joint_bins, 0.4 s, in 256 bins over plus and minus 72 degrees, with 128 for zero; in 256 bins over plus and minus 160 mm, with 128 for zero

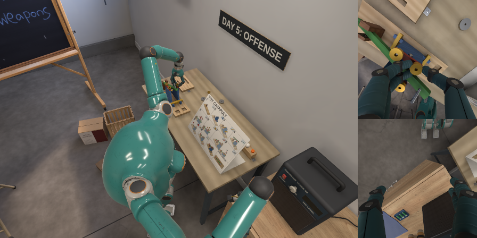R joints 110 73 -66 98 111 -105 -36, 453 -239 339, 0 0 -100, 0 100 0, 126, tips 0 -75 146, 12 74 147, -12 74 147. L joints 58 144 -100 96 -47 57 -73, 70 699 179, -3 1 -100, 93 -36 -3, 17, tips 0 17 144, 12 -18 146, -12 -17 145. Torso joints 463. Base. Camera 242 -544 1204, -9 66 -75, 99 12 -1

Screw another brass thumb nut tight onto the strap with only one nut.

128 128 128 128 128 128 128 255 128 128 128 128 128 128 128 128 128 141 132 124 131 117 131 49 5 128 129 129 128 127 129 128 127 128 128 128 128 128
